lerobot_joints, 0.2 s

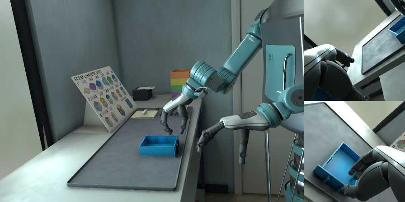R joints 46 -1 -60 91 -2 -100 70, 493 20 871, 0 0 -100, 97 -23 0, 24, tips 15 27 124, 21 66 126, 4 66 125. L joints -22 20 -5 141 -7 -51 24, 388 243 883, 42 0 -91, -91 0 -42, 96, tips 15 12 123, 21 -106 124, 4 -106 125. Torso joints 316. Base. Camera 530 842 1184, 4 -97 -23, -100 -2 -9
{"right_j1.pos": 46.5, "right_j2.pos": -0.8, "right_j3.pos": -59.7, "right_j4.pos": 90.8, "right_j5.pos": -1.7, "right_j6.pos": -100.1, "right_j7.pos": 70.1, "right_grip.pos": 25, "right_thumb_x.pos": 15.4, "right_thumb_y.pos": 27.4, "right_thumb_z.pos": 123.9, "right_index_x.pos": 20.8, "right_index_y.pos": 66.3, "right_index_z.pos": 125.7, "right_middle_x.pos": 4.3, "right_middle_y.pos": 66.3, "right_middle_z.pos": 124.9, "left_j1.pos": -21.7, "left_j2.pos": 19.8, "left_j3.pos": -5.0, "left_j4.pos": 140.9, "left_j5.pos": -6.9, "left_j6.pos": -50.8, "left_j7.pos": 24.0, "left_grip.pos": 100, "left_thumb_x.pos": 15.2, "left_thumb_y.pos": 12.0, "left_thumb_z.pos": 123.1, "left_index_x.pos": 21.2, "left_index_y.pos": -105.7, "left_index_z.pos": 124.2, "left_middle_x.pos": 4.1, "left_middle_y.pos": -106.2, "left_middle_z.pos": 125.3, "t1.pos": 316.2, "forward.pos": 0.0, "left.pos": 0.0, "turn_left.pos": 0.0}

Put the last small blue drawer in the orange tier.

{"right_j1.pos": 49.1, "right_j2.pos": -1.9, "right_j3.pos": -62.9, "right_j4.pos": 87.7, "right_j5.pos": 1.4, "right_j6.pos": -98.1, "right_j7.pos": 72.0, "right_grip.pos": 25, "right_thumb_x.pos": 15.3, "right_thumb_y.pos": 26.4, "right_thumb_z.pos": 124.1, "right_index_x.pos": 20.8, "right_index_y.pos": 65.9, "right_index_z.pos": 124.9, "right_middle_x.pos": 4.3, "right_middle_y.pos": 66.4, "right_middle_z.pos": 125.0, "left_j1.pos": -21.8, "left_j2.pos": 19.9, "left_j3.pos": -5.0, "left_j4.pos": 140.8, "left_j5.pos": -6.9, "left_j6.pos": -50.6, "left_j7.pos": 24.1, "left_grip.pos": 100, "left_thumb_x.pos": 15.2, "left_thumb_y.pos": 12.0, "left_thumb_z.pos": 123.1, "left_index_x.pos": 21.2, "left_index_y.pos": -105.6, "left_index_z.pos": 124.2, "left_middle_x.pos": 4.1, "left_middle_y.pos": -106.2, "left_middle_z.pos": 125.3, "t1.pos": 316.9, "forward.pos": 0.0, "left.pos": 0.1, "turn_left.pos": 0.0}
